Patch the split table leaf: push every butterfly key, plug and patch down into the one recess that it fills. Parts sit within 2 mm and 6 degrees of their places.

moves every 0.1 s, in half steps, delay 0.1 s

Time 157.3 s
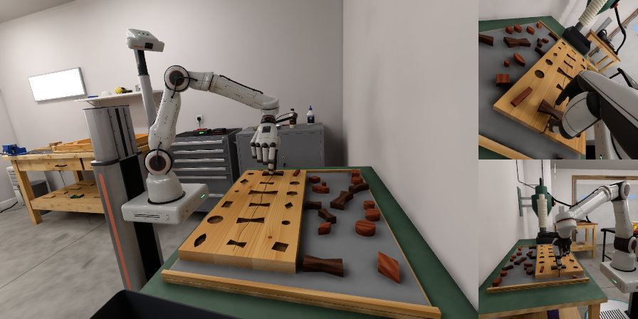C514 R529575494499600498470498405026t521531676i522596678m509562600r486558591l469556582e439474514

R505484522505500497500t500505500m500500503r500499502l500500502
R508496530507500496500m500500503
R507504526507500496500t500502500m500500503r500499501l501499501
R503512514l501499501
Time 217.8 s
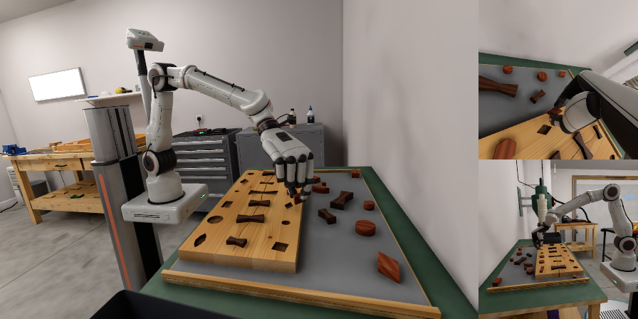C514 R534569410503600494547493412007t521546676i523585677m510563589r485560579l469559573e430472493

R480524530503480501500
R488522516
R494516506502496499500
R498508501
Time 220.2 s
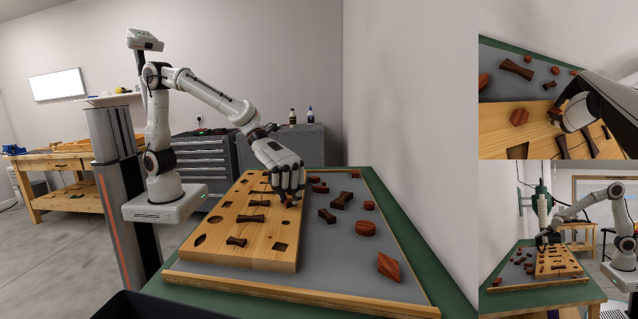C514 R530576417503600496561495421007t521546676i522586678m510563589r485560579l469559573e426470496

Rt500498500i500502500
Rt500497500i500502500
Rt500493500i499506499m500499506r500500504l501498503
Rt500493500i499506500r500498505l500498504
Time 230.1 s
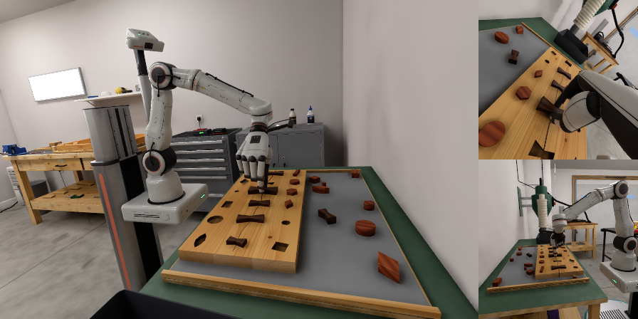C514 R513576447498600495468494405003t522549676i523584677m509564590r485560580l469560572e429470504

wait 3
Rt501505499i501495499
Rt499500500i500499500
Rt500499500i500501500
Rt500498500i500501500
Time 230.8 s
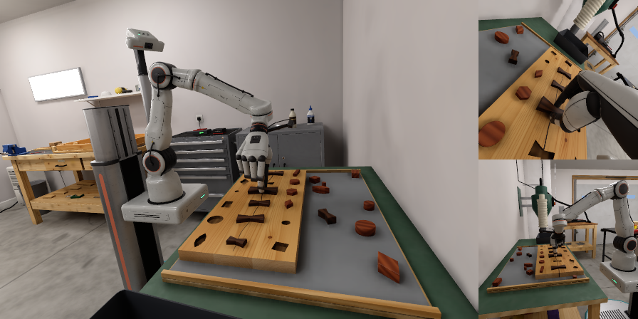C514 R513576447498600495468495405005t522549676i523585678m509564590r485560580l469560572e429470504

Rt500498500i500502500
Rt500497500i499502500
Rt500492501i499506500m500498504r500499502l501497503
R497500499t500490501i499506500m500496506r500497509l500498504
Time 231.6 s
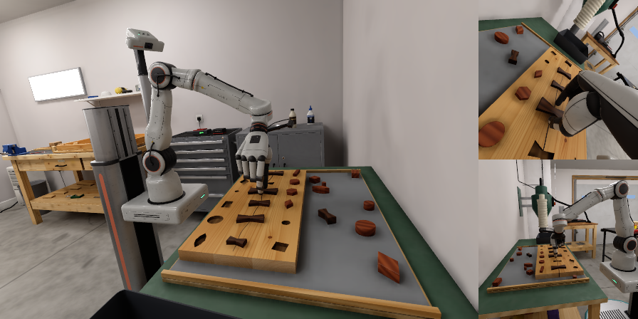C514 R513576447498600495468495405018t522538676i522594678m509561599r486557588l469557580e428470504

R498496501t499493500i499502500m500500503l501500502
R499486503t499494501m500500503r500500503l501500502
R501478506502500499500t500499500m500500503r500500503l501500502
R505476513505500497500t500504500m500500503l500500502
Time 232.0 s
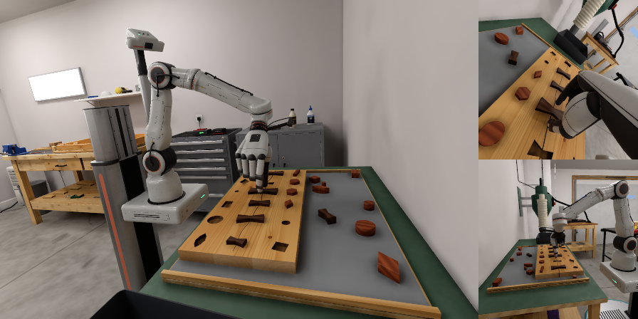C514 R513574448498600495468495405026t521531677i521596678m509561602r486557592l470556582e428470504

R507484521510500497500t500505500m499501503l500499502
R508496527511500496500t500504500
R508506523510500497500
R504510511505500497500m500501501
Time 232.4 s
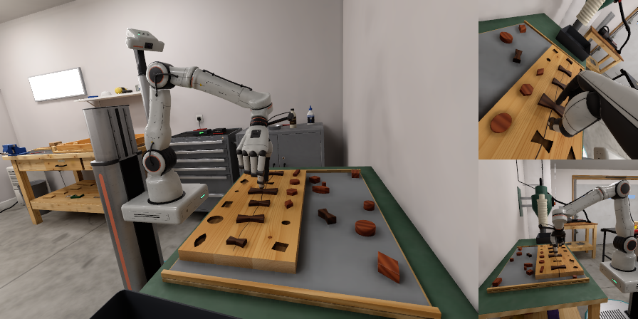C514 R515572453500600502468502405022t521536677i521597678m509561605r486557594l469555584e426470505

R500510504503500498500
hold
Ri500499500
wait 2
Ri500498500
hold
Ri501498500l501500500
hold
R501498502502498499500t500499500i501499500m499500500
R507486505502496499500
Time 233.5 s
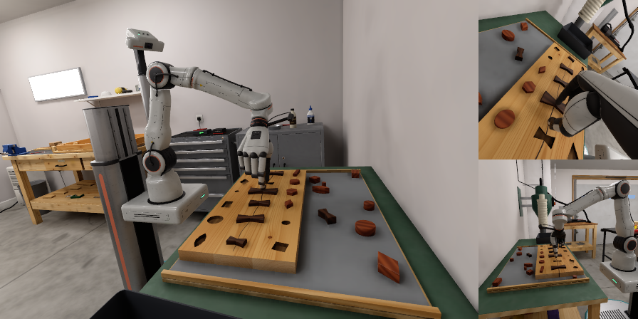C514 R516573454501600503468504405022t521536677i522597678m509562605r486557594l470555584e426470505

R525478511500490500500i499500500m500501500
R546478520498480501500m501500500
R565488530497470502500
R579494536496464500500
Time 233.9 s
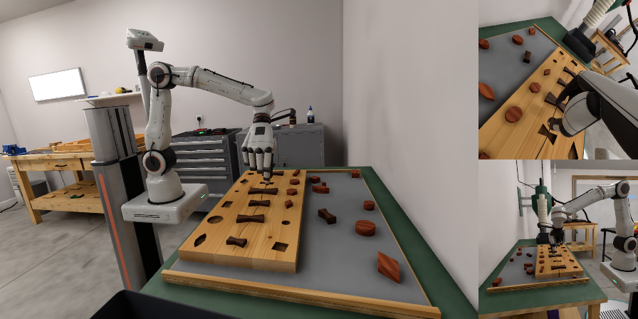C514 R521570457500600503476503403023t521535677i522597678m509562605r486557594l470555584e428470505

R585498538495462498500
R585500538496462497500
R584498540496462497500
R584498540496462497500
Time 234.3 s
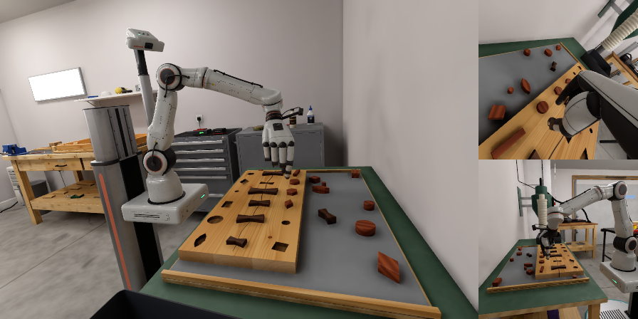C514 R539570465498600499504499400023t521535677i521597678m509561605r486557594l470555584e436473506

R583498539497462495500
R583500539497462495500
R574508534497466495500
R558520527497472495500
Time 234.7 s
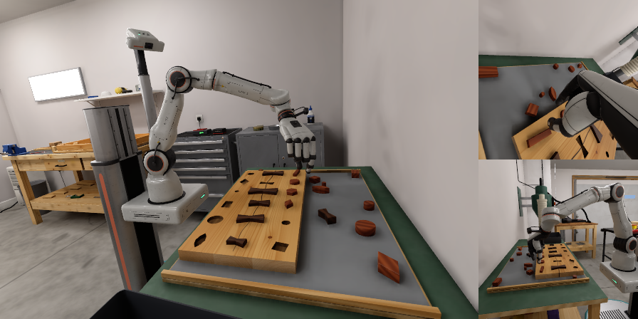C514 R558570473499600496532497405023t521535677i521597678m509561605r486557594l470555584e444476508

R537524516499482494500
R517522506
R503514501501498497500
hold
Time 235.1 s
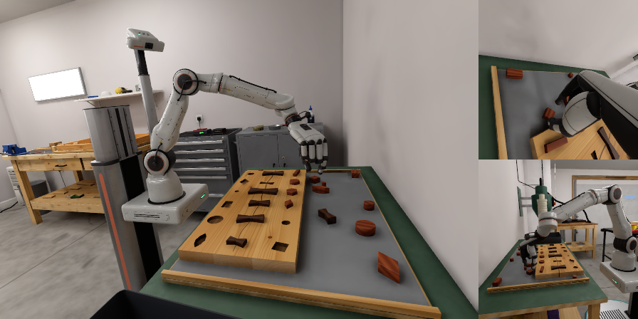C514 R568575478501600495545495411023t521535677i521597678m509561605r486557594l470555584e449478509

R496498497501500497500
hold
hold
R499500498
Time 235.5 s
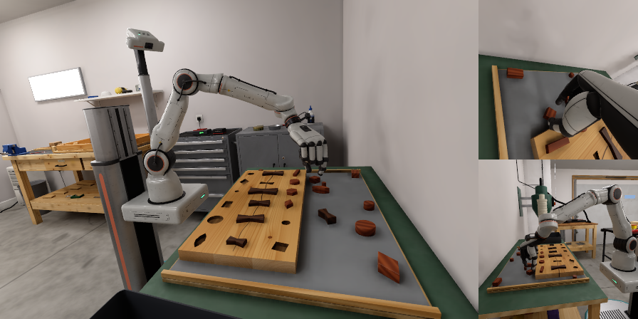C514 R568575478502600495545495411023t521535677i521597678m509561605r486557594l470555584e449478509

hold
hold
hold
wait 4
R497514499t500501500
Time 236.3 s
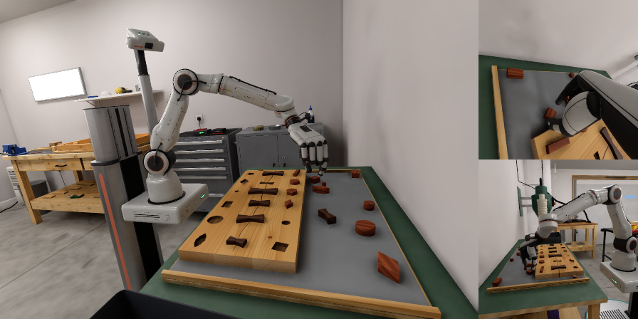C514 R568576478502600495545495411023t521535677i521597678m509561605r486557594l470555584e449478509

R497528499t500503500i500497500
R497530499t500504499i500496499r500500499
R497520499t500502500i500498500r501500500
Rt500504499i500496499r500500499
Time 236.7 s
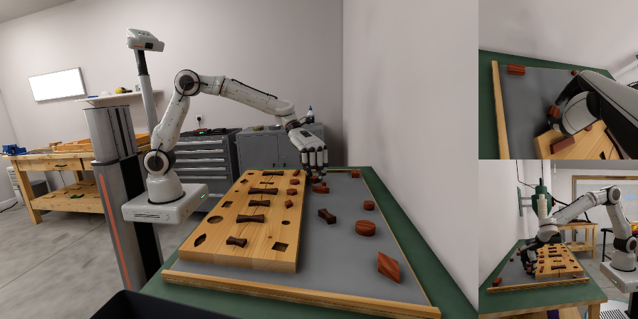C514 R568581478502600495545495411018t521538676i522594678m509561605r486557594l470555584e451479509

R497502499t500500501i499500500r500500501
hold
Rt500501500i500499500
Rt500506500i500496501
Ri500496500
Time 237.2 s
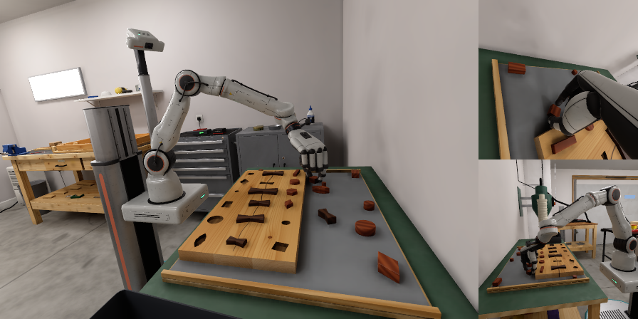C514 R568582478502600495545495411016t521540677i521593678m509561605r486557594l470555584e451480509

Rt500505500i500495500
Rt500502499r500500499
Rt500507498i501491498m500500497r500500497l500500498
Rt501511496i502487496m500499495r500500496l501500496
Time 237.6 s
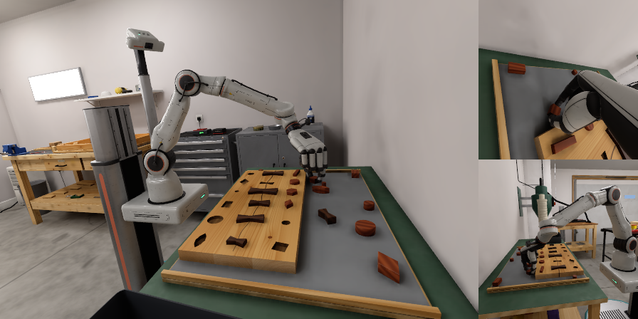C514 R568582478502600495545495411012t521543677i521591679m509561605r486557594l470555584e451479509

Rt501513496i502487496r500500496
Rt501514496i502487496m500500495r500500496l501501496
Ri502488497m500500495r500500496l501501496
Rr500500496
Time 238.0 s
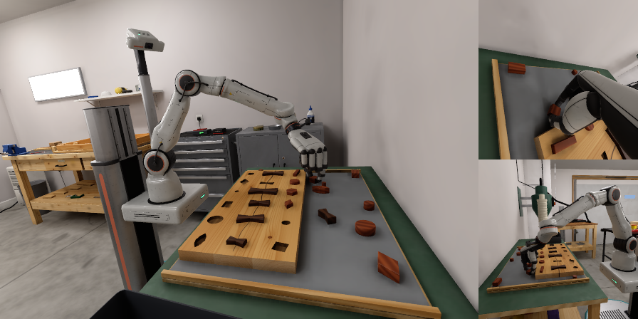C514 R568582478502600495545495411011t521543676i522589678m509561599r486557589l470556580e451480509

Rm500500496r500501496l500501497
Rm500500496r500501496l500501497
R497496499
R497484499m500501496r499501496l500501497
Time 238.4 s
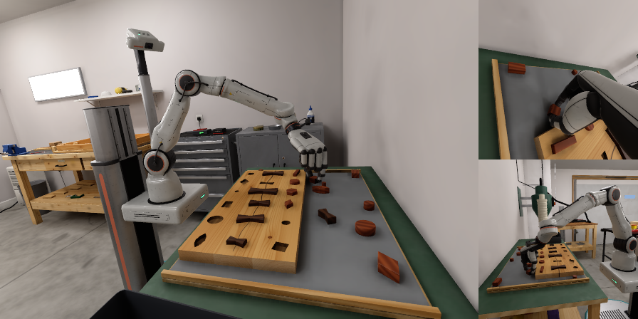C514 R568582478502600495545495411011t521543676i522589678m510561594r486558584l470557575e451480509

R496468497
R491448484500498500500
R483440469500494500500m499502498r500502498l500501499
R470452441500490500500
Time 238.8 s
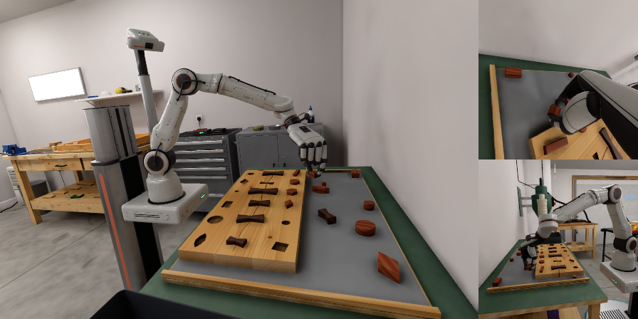C514 R567574476502600495546494412011t521543676i522589678m510562591r486558581l469558573e448478508

R460472419500488500500
R453490407500488500500t502513497r499502499
R453496407500486500500
R450498406500486500500
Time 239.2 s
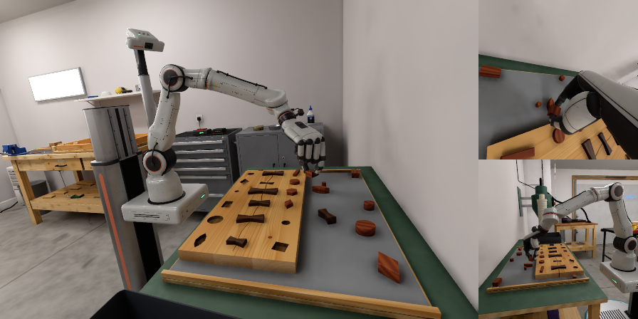C514 R558569458502600495554495416012t521543676i522589678m509564589r486560579l469559572e439474504

R451496408499486498500
R453496407499488498500
R454496409499488498500
R453500407500486500500
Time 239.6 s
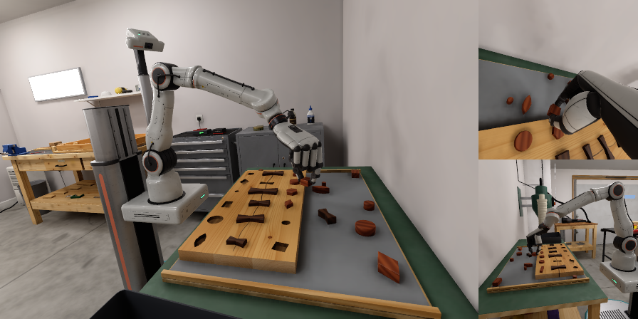C514 R549569438503600496563495423012t522544676i522589678m509564589r485561579l469559572e432472499

R453498407500486500500
R453496407499488498500
R451496408497488499500
R451498408497486499500
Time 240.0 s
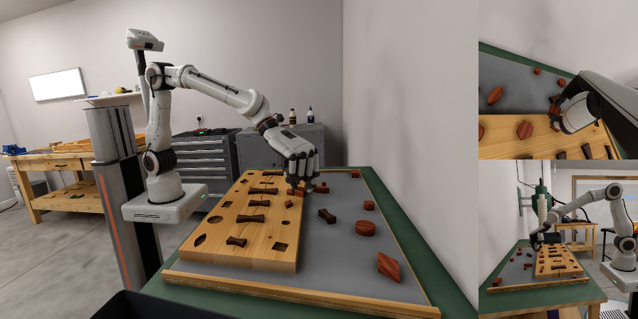C514 R539569418503600497571495430012t522544676i522589678m509564589r485561579l469559572e429471494

R454498409499486498500
R452498405499486498500
R453498407497486499500
R452500410498486501500
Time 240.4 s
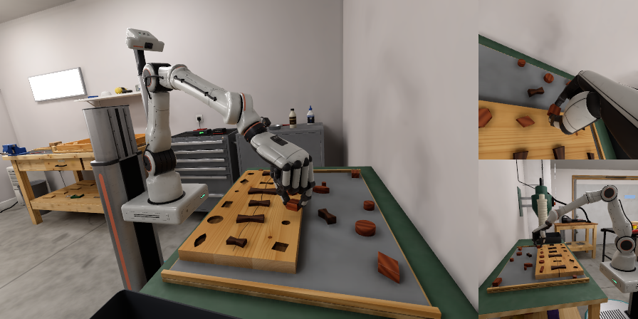C514 R530569399504600497577495437012t522544676i522589678m509564589r485561579l469559572e428473487

R454498409500486500500
R454498409499486498500
R456502412497488499500
R463512429497490499500
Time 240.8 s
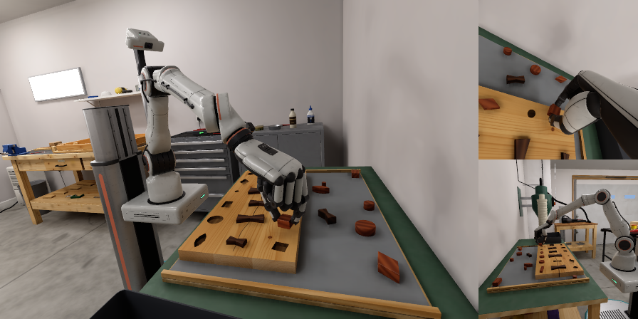C514 R520569379504600497584495446012t522544676i522589678m509564589r485561579l469559572e430477476

R472522449499492498500
R484522475
R493514492
R499506503
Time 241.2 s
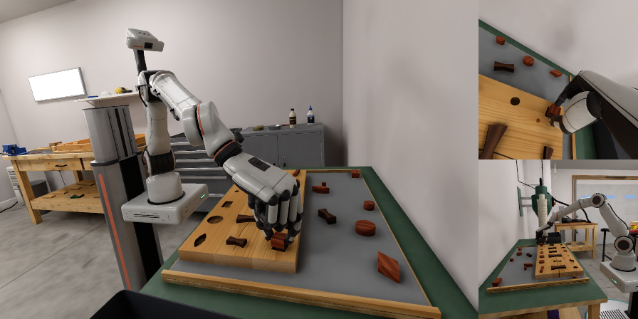C514 R514574367505600498587495451012t522544676i522589678m509564589r485561579l469559572e430482467

hold
hold
hold
hold
hold
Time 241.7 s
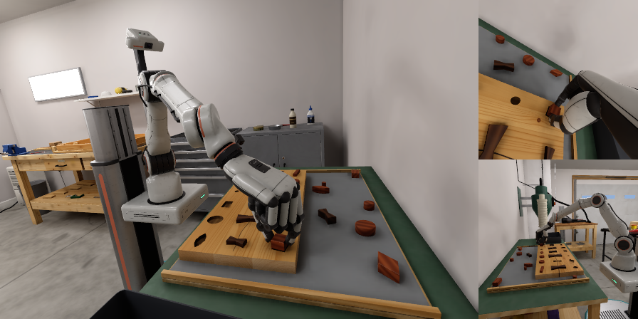C514 R514575367505600497587495451012t522544676i522589678m509564589r485561579l469559572e430482467

hold
R499496503
hold
hold
R499498503
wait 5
R497500504498498501500
R497502504
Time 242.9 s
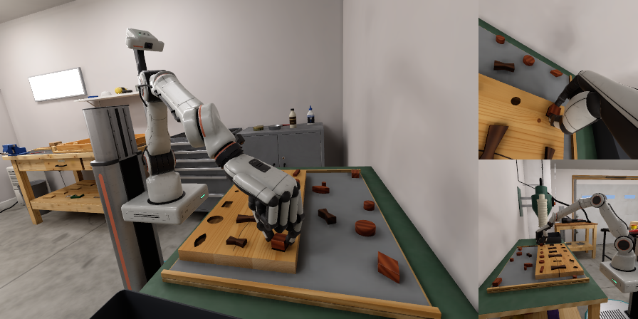C514 R515575367505600497587495451012t522544676i522589678m509564589r485561579l469559572e430482467

R497502504500498500500
R498504501
R498506501
R499506503
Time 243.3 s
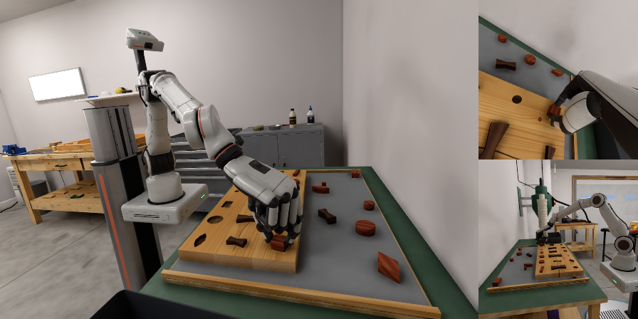C514 R514575368504600497588495452012t522544676i522589678m509564589r485561579l469559572e431482467

hold
hold
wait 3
Rt501506499i501493499
Rt499500500i500499500
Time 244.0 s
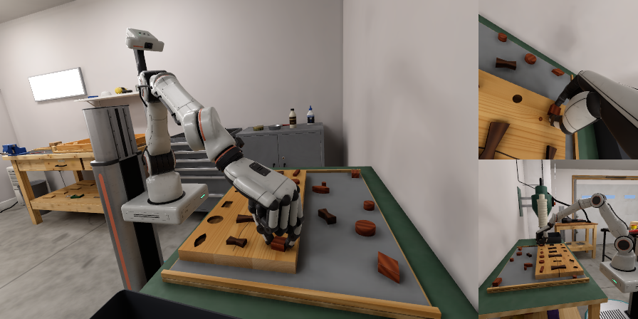C514 R514577368504600497588495452012t522544676i522589678m509564589r485561579l469559572e431482466

Rt500499500i500501500
R498500501t500498500i500501500
Rt500498500i500502500
Rt500497500i500502499
